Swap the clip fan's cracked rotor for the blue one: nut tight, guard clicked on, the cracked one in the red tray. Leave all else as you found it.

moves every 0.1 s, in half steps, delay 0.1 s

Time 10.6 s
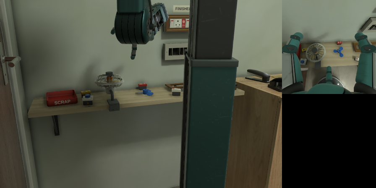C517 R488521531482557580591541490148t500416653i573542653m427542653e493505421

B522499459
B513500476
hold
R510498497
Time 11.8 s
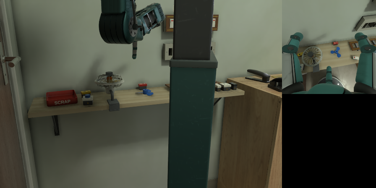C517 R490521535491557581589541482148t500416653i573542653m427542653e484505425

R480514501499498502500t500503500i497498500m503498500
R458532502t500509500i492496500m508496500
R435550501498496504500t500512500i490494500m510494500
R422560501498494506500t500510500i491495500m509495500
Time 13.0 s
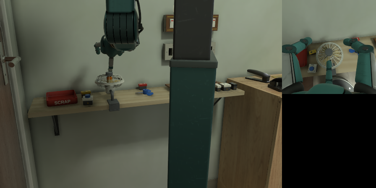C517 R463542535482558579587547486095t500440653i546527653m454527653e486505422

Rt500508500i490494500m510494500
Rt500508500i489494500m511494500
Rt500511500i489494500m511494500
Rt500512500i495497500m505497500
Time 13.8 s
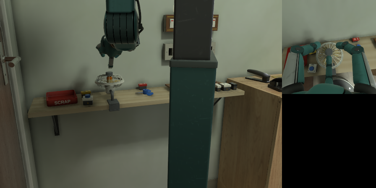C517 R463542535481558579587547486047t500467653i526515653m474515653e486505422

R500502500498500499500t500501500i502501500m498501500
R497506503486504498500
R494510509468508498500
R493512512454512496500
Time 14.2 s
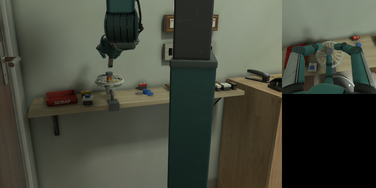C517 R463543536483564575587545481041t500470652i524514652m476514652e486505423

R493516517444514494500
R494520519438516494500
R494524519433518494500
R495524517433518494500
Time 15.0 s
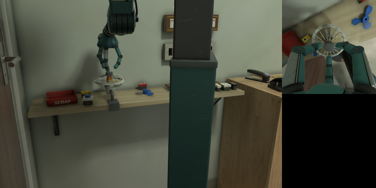C517 R461553540499600509581506442046t500469652i527515652m473515652e483500460

R498530499494502500500
R499520497
hold
hold
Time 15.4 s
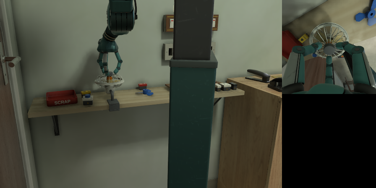C517 R460558540500600500580499440046t500469652i527515652m473515652e482498465

hold
hold
Rt500505500i496498500m504498500
hold
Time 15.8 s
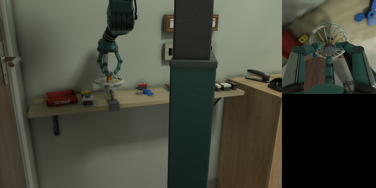C517 R460559540500600500580500440046t500469652i527515652m473515652e482498464

Rt500505500i496498500m504498500
Rt500505500i496498500m504498500
Rt500505500i496498500m504498500
Rt500505500i496498500m504498500
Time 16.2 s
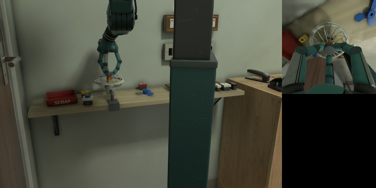C517 R460558540500600500580500440034t500476653i522513652m478513652e482498464

Rt500505500i496498500m504498500
Rt500501499i499499499m501499499
Rt500514493i482490490m518490490
Rt500527484i467481477m532481477
Rt500535477i459476465m540477465
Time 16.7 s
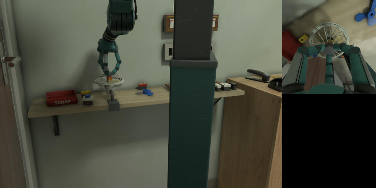C517 R460559540500600500580500440028t500478652i520511652m481511652e482498464

Ri460477466m539477467
hold
Rt500533479
R502488501
R502474501
R503460499
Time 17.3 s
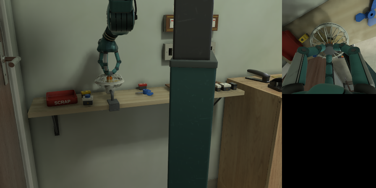C517 R460557541500600500580500440025t500480651i519511651m482510651e482498464

R502458496
R513464495t500522485i472484475m528484475
R533476492t500519487i474485478m525485478
R559492487t500488507i510506508m489506508
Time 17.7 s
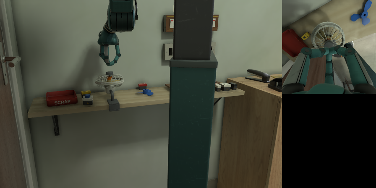C517 R461550540500600500580500440000t500494645i506503644m495503644e483498464

R549500490t500491507i507504508m492504508
R524502495t500494506i505503506m494503507
Rt500501502i500500502m499501503
Rt500504501i496498501m503498501
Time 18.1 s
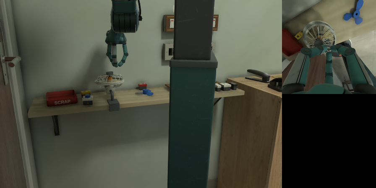C517 R470549538500600500580500440012t500485652i512507652m488507652e486499462

Rt500505500i496498500m505497500
R500500500t500505500i496498500m505497500
Rt500505500i495497500m505497500
R494500500t500495500i504503500m496502500
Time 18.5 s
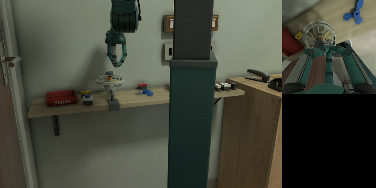C517 R470549538500600500580500440002t500491653i508505653m492505653e486499462

R475504503t500489499i510506499m490506499
R459508505t500484499i514508499m486508499
R455514505t500482500i517510500m484509500
R464520505t500487500m488507500
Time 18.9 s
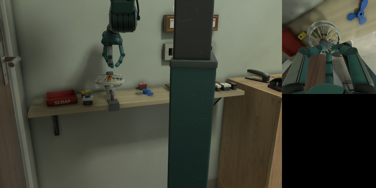C517 R464550539500600500580500440025t500479652i517510652m483510652e484499463

R481526503
R495528502
R498530499
R500526500
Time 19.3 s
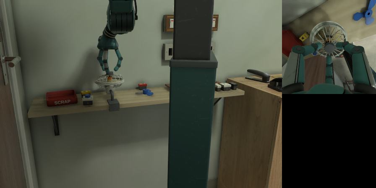C517 R461555539500600500580499440046t500469652i527516652m473515652e483498464

R500514500
hold
hold
Rm499500500
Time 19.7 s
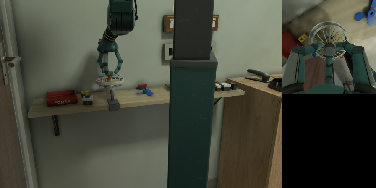C517 R461558539500600500580500440047t500468652i527516652m473516652e483498464

hold
hold
Rm499500501
Rt500504500i496498500m503498500
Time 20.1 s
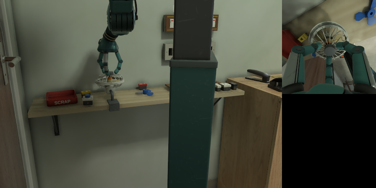C517 R461558539500600500580500440047t500468652i527516652m473516652e483498464

Rm504498500
Rt500504500i496497500m504498500
Rt500504500i496497500m504498500
Rt500504500i496497500m504498500
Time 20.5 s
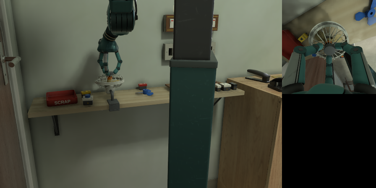C517 R461558539500600500580500440039t500473652i524514653m475514652e483498464

Rt500504500i496497500m505497500
R500502500t500504500i495497500m505497500
Rt500504501i499499500m505497500
Rt500504500m505497499
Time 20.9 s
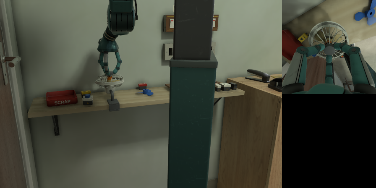C517 R461558539500600500580500440032t500478652i521512653m478512653e483498464

Rt500499500m506497499
Rt500502499i497498499m502499499
Rt500513495i483490492m515491493
Rt500527486i468481479m530482480
Rt500536476i457475463m542476464
hold
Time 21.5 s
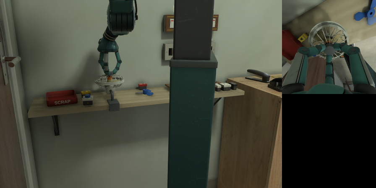C517 R461558539500600500580500440027t500480652i520511653m481511652e483498464

Rt500534477
R500496500i459476464
R500478500
R500462500
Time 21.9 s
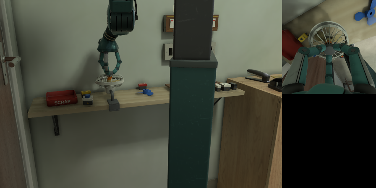C517 R461558539500600500580500440026t500481652i519511652m481511652e483498464

R503454499
R517458496
R547468491
R578480484
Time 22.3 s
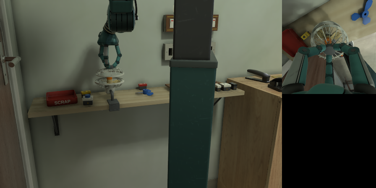C517 R461550539500600500580500440026t500481652i519511652m481511652e483498463

R602486479500498500500
R613494477
R616510476
R599538480498498499500
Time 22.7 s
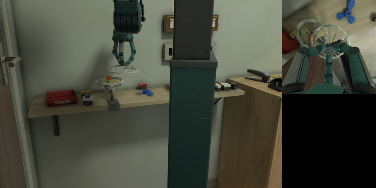C517 R482546535500600501581500441025t500481652i519511652m481511652e489500460

R564576487
R530594495
R510584497
R500556500
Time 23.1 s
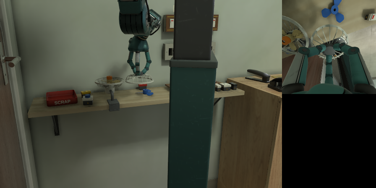C517 R496560532500600500581500441025t500481652i519511652m481511652e494500458

R498526499
R500506500
hold
hold
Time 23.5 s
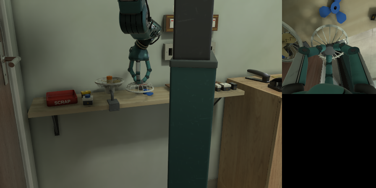C517 R497567532500600500581500441025t500481652i519511652m481511652e494500459

hold
R497524501500498500500
R497546501
R497554501
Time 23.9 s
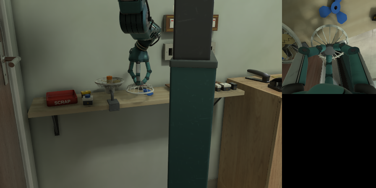C517 R496570532500600500582500442025t500481652i519511652m481511652e494500460

R499548502
R500538500
R500526500
R500512500
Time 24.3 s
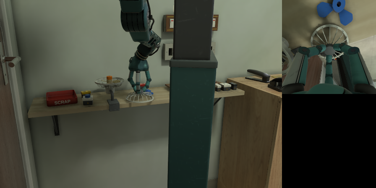C517 R496580532500600499582500442025t500481652i519511652m481511652e495498463

R500504500
hold
hold
hold
Rt500518491i476486486m524486486
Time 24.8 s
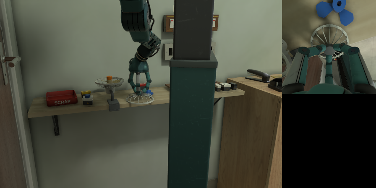C517 R496581533500600500582500442026t500481651i519511652m481511652e495498463

Rt500499500i499500500m501500500
Ri501500500m499500500
Rt500499500i501501500m499501500
Rt500499500i501501500m499501500
Rt500498500i502501500m498501500
Rt500492500i506503500m494503500
Rt500492500i506504500m493504500
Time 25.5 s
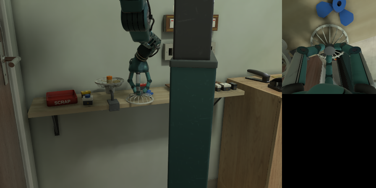C517 R496581533500600500582500442033t500477652i522513653m478513653e495498463

Ri506504500m496503500
Ri505503500m499501500
R499488502i501501500
R499466502502500501500i498499500
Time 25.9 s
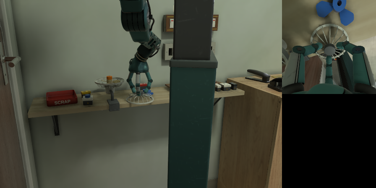C517 R496581532500600500582500442047t500470652i529517652m473516653e495498463

R489446500514500503500
R475434498532502507500
R457432495546502510500
R445432497555500514500
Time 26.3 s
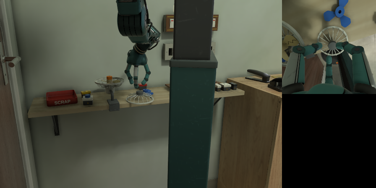C517 R493569533497599515581511442045t500470652i526515652m473515653e493501454

R434436499559500515500
R426444502560500516500
R423450503560500516500
R425452504560502516500
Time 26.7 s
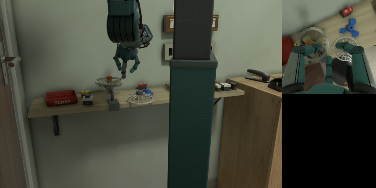C517 R478556534487584553578542454045t500470652i526515652m473515653e487505434

R436460502553502513500
R452472500539502510500
R471482501526502506500
hold
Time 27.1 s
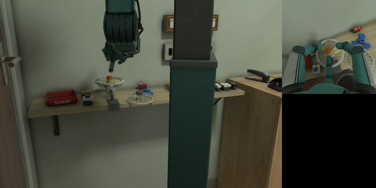C517 R466547535482560578573561470045t500470652i526515652m473515653e486505423

hold
hold
hold
hold
R497504501487504499500i499499499m502499499
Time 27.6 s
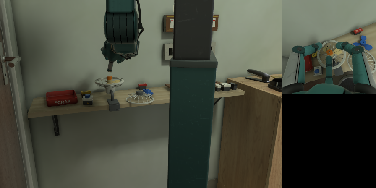C517 R465547536482558579573562471045t500470652i526515652m473515653e486504422

R493510506474508496500t500506498i492495497m509495497
R490510509465512495500t500501500i498499500m502499500
R492512510461514495500t500504499i494497498m506497498
R491514511457516493500t500498502i503502502m497502502
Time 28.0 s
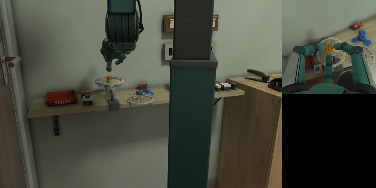C517 R464549536487570570573555459035t500473651i522513651m478512651e487505424

R491516511453516494500t500499501
R491516511451518493500
R492520514447520491500
R491522516444522490500
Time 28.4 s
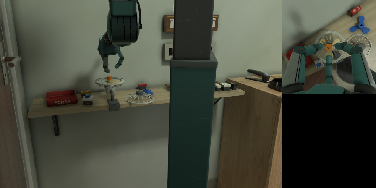C517 R462553538497589545569535436040t500472652i524514653m476514653e486505435

R491522516443522492500
R490520513445522493500
R492522510457518493500
R495524507472510495500
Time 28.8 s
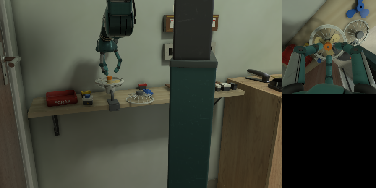C517 R461558540507600506559501419040t500472652i525514653m476514653e481500458

R497530501484504498500
R500528500
R500518500
R500508500
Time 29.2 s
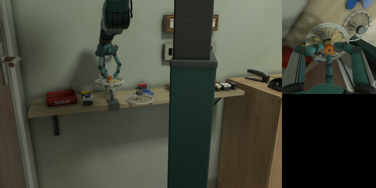C517 R460563541510599491555487417040t500472652i525514653m476514653e478496467

hold
hold
hold
Rt500502500i498499500m503498500
Rt500505500i495497500m505497500
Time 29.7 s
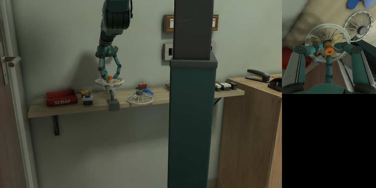C517 R460564541510599492555488417040t500472652i525514653m476514653e478496467

hold
Rt500505500i495497500m505497500
Rt500505500i495497500m505497500
Rt500505500i495497500m505497500
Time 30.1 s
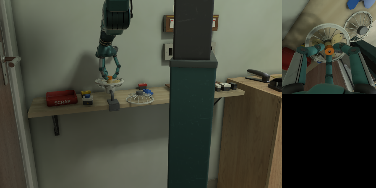C517 R460564541510599492555488417028t500477652i519511653m481511653e478497467

Rt500505500i495497499m501499499
Rt500505500i499500499
Rt500504498i493496496m508495496
Rt500514493i479488488m522487488
Rt500522487i469482479m532482479
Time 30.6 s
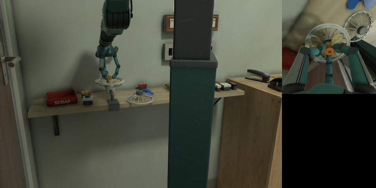C517 R460564541510599492555488417023t500482653i518510653m482510653e478497467

Rt500524485i467481476m533481476
R500498500500498500500m533481476
R500498500500474500500t500526484i465480473m535480473
R500498500500446500500t500526484i464480472m535480472
R500498500500416500500
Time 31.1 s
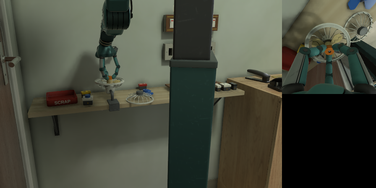C517 R460565540510599492560488421020t500483651i516509652m484509652e479496467

R500498500500394500500
R500498500500382500500
R502498501500380500500
R502498501500380500500
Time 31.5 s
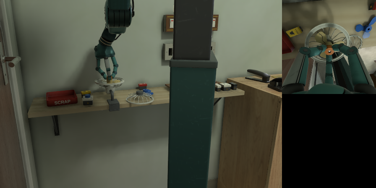C517 R460565540513599501597487479019t500483651i516509652m484509652e480494472

R501498503498382499500
R501496503498382499500
R501496503500380500500
R500498504500380500500
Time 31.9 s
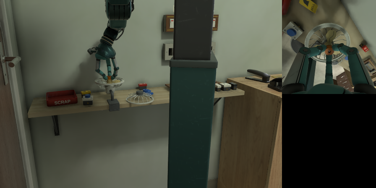C517 R460565540508599510580487559019t500483651i516509652m484509652e479488482

R500496504498382499500
R500496504501382498500
R500498504501380498500
R498496504501380498500
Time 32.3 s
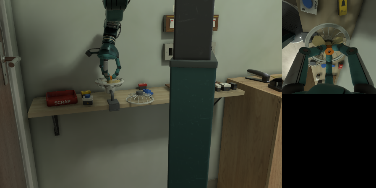C517 R461565540498599513518488598019t500483651i516509652m484509652e475479491

R498496506501380498500
R498498506501382498500
R498498506501380498500
R496498505503380499500
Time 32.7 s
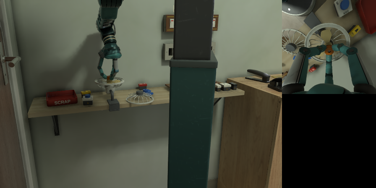C517 R461565540488599506430488570019t500483651i516509652m484509652e470478491

R496498505503380499500
R497498503502380501500
R495498502502380501500
R495498502503380499500
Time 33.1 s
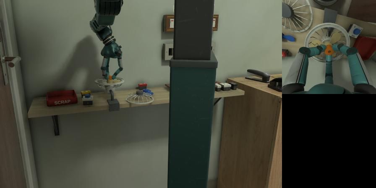C517 R461564540487599496401488503019t500483651i516509652m484509652e470486482

R495496502503384499500
R496496500502398501500t500527483m535481473
R497498501502418501500
R497496501502452501500
